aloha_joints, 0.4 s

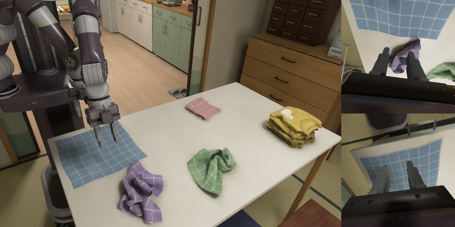R joints -48 27 -2 121 0 35 48, 294 70 890, -1 -1 -100, 0 100 -1, 39. L joints -14 36 -1 97 -6 34 19, 542 81 910, 25 0 -97, 0 100 0, 40. Torso joints 622. Base. Camera 1137 -78 1420, -69 47 -56, 54 84 4
[-0.248, 0.632, -0.014, 1.689, -0.110, 0.589, 0.335, 0.43, -0.837, 0.463, -0.033, 2.109, -0.001, 0.616, 0.838, 0.42, 0.622, 0.000, 0.000, 0.000]

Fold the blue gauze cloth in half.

[-0.239, 0.716, -0.009, 1.618, -0.072, 0.634, 0.305, 0.43, -0.835, 0.507, -0.004, 2.103, -0.001, 0.549, 0.832, 0.42, 0.622, 0.000, 0.000, 0.000]
